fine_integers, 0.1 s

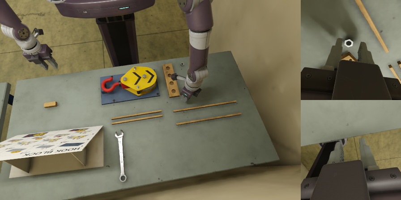R 266 -326 146, -1 0 -100, -1 -100 0, 35. L 491 319 39, 1 0 -100, 68 -73 1, 35. Base. Camera 812 81 816, -39 6 -92, 16 99 0
26637,-32582,14570,-31383,132,114,3510,49100,31925,3873,29181,11544,154,3498,0,0,0

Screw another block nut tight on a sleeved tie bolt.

26621,-32575,14581,-31386,145,111,3510,48538,31795,2528,29176,11540,182,3498,3,-6,0
